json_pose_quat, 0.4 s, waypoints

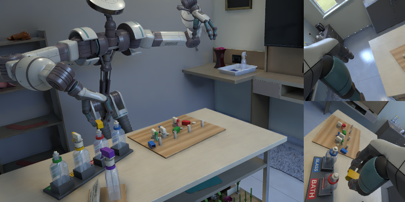R 654 -510 230, 0 1 -100, 29 96 1, 17, tips 21 40 152, 34 77 154, 8 78 154. L 544 365 468, 0 0 -100, -100 0 0, 119, tips 21 14 152, 30 -130 154, 6 -130 154. Base. Camera 1637 -1058 656, -72 63 -31, 68 73 -9
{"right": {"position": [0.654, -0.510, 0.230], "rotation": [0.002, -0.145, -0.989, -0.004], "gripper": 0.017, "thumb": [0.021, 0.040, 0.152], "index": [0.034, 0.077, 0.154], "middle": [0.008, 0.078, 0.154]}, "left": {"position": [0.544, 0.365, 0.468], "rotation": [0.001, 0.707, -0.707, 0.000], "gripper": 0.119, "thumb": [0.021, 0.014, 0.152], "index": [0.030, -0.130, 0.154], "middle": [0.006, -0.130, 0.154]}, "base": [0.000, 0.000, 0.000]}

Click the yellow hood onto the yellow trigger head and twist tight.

{"right": {"position": [0.636, -0.597, 0.236], "rotation": [0.009, -0.016, -1.000, 0.000], "gripper": 0.002, "thumb": [0.024, 0.068, 0.142], "index": [0.032, 0.062, 0.149], "middle": [0.008, 0.064, 0.148]}}
